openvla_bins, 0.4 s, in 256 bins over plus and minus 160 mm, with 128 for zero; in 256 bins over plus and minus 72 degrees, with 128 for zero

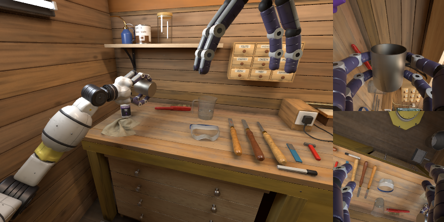R 210 -129 417, 0 92 39, -100 3 -7, 202, tips 29 -117 235, 29 116 235, -29 116 235, -29 -116 235. L -140 -149 959, 56 -23 80, 16 -92 -37, 88, tips 29 56 234, 29 -57 234, -29 -58 234, -29 56 234. Camera 463, 0 -92 -39

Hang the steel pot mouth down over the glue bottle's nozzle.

128 128 128 128 128 128 255 128 128 128 128 128 128 128 128 128 128 128 128 72 104 130 93 145 74 92 128 128 128 128 128 128 128 128 128 128 128 128
